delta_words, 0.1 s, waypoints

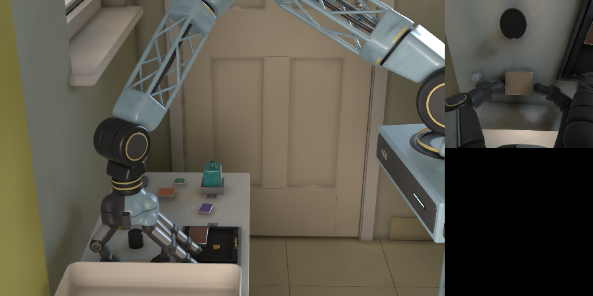R -186 780 1173, 4 100 0, 100 -4 1, 55, tips 0 -40 164, 30 122 159, 0 38 166, -30 122 159. Camera 796, 0 40 91, 100 1 0

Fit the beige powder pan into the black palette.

R down 3 away 1 tipaway 0 close 1t500500499i500504496m500500500r500502498
